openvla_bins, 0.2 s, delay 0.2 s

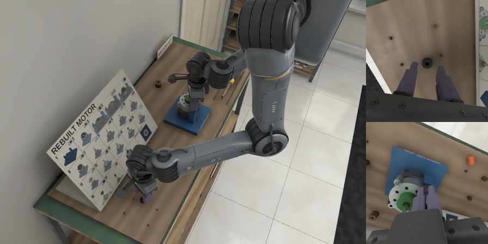R 40 -60 1295, -6 63 77, 10 78 -62, 8. L -131 238 1124, -6 63 77, -64 -62 45, 37. Base. Camera 1087, 6 -63 -78

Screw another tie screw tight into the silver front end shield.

128 128 128 128 128 128 62 128 128 128 128 128 128 99 128 128 128
